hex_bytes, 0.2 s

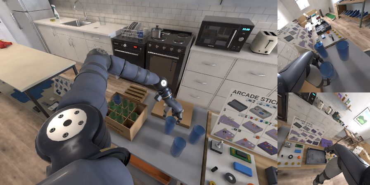R 452 204 -26, 0 100 0, 81 0 58, 96, tips 15 -12 123, 21 106 124, 4 106 125, -13 107 122, -28 104 102. L 184 556 388, -8 98 -19, -92 0 39, 34, tips 15 -12 124, 15 -78 125, 7 -44 72, -10 -40 63, -21 -40 57. Base. Head 54 42. Camera 1474, 0 67 74, 100 0 0

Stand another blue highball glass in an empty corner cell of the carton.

80080080080080080000080080080080080080080080080080080080080080080083080B721800800800CDD7F77DD7FF80282A7FF8007FF7E28018007E38017F37F6800800800800800
